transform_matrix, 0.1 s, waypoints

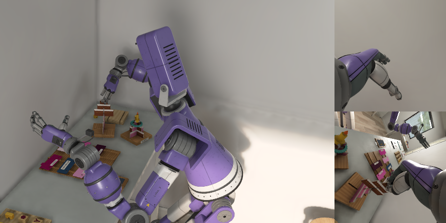R 401 -458 190, 46 5 -88, 1 100 7, 0, tips 15 39 124, 24 51 126, 7 52 125, -11 43 56. L 549 133 412, 28 -95 17, -93 -31 -22, 96, tips 15 12 123, 21 -106 124, 4 -106 125, -13 -107 122. Base. Camera 255 1474 1166, -9 -88 -47, -100 5 8
right matrix: -0.886 0.013 0.464 0.401 0.042 0.998 0.053 -0.458 -0.462 0.066 -0.884 0.190; gripper: 0.000; thumb: 0.015 0.039 0.124; index: 0.024 0.051 0.126; middle: 0.007 0.052 0.125; ring: -0.011 0.043 0.056
left matrix: -0.256 -0.926 0.276 0.549 0.095 -0.309 -0.946 0.133 0.962 -0.216 0.167 0.412; gripper: 0.096; thumb: 0.015 0.012 0.123; index: 0.021 -0.106 0.124; middle: 0.004 -0.106 0.125; ring: -0.013 -0.107 0.122
base: 0.000 0.000 0.000

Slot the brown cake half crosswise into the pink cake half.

right matrix: -0.886 0.013 0.464 0.400 0.042 0.998 0.052 -0.458 -0.462 0.066 -0.884 0.183; thumb: 0.016 0.054 0.119; index: 0.022 0.043 0.122; middle: 0.006 0.046 0.123
left matrix: -0.255 -0.927 0.276 0.549 0.095 -0.308 -0.946 0.133 0.962 -0.215 0.167 0.412
base: -0.001 0.000 0.000
